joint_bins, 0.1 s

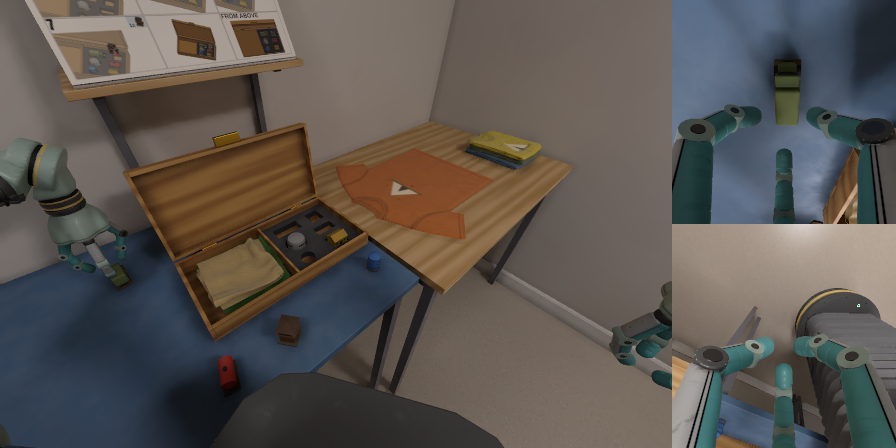R joints 106 70 -90 127 -119 122 45, 361 -332 161, 0 0 -100, -87 50 0, 23, tips 0 -20 147, 17 9 146, -17 9 146. L joints 97 86 -97 82 -126 114 -41, 362 620 70, -7 -2 -100, 100 0 -7, 49, tips 0 33 146, 28 -16 146, -28 -16 146. Torso joints 260. Base. Head 15 40. Camera 106 23 526, 74 20 -64, 26 -97 0

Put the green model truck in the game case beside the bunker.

128 128 128 128 128 128 128 41 128 128 128 128 128 128 128 128 128 127 128 128 128 129 126 129 89 128 128 128 128 128 128 128 128 128 128 128 128 128 128 128
